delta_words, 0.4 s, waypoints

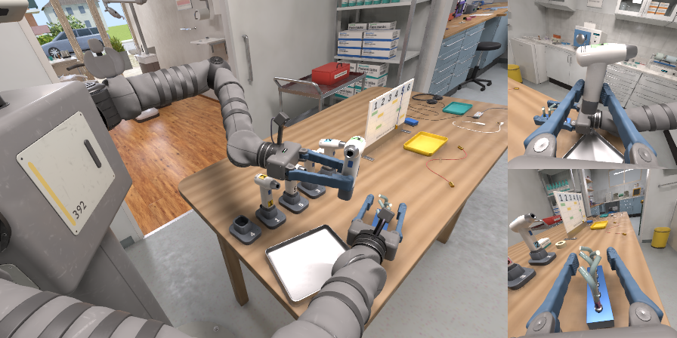R 287 484 486, 56 10 82, 82 0 -57, 60. L 153 314 408, 86 7 -50, -50 -3 -86, 32. Camera 1392, -7 56 83, 99 12 0

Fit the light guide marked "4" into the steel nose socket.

R right 2 down 12 away 3 tipaway 0 L right 0 tipaway 0 close 9
